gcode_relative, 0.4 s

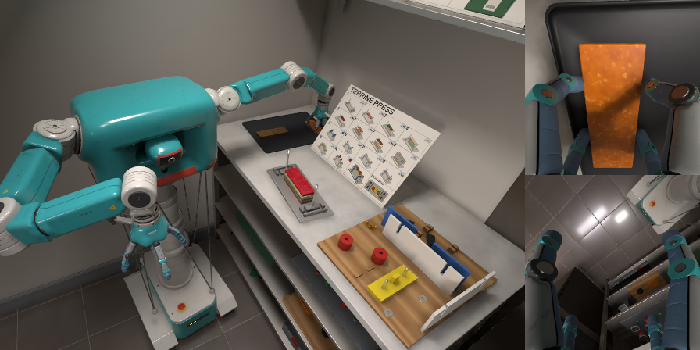R 454 -167 182, 0 0 -100, 0 100 0, 126, tips 0 -73 123, 72 0 123, 0 72 123, -72 0 123. L 14 852 17, 0 0 -100, 54 -84 0, 77, tips 0 45 123, 45 0 123, 0 -45 123, -45 0 123. Base. Camera 978 -273 831, -61 49 -62, 59 81 6

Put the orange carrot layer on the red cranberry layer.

T2 G91 G1 X-0.4 Y-0.4 Z25.9 A0.0 B0.0 C0.0 S61.4
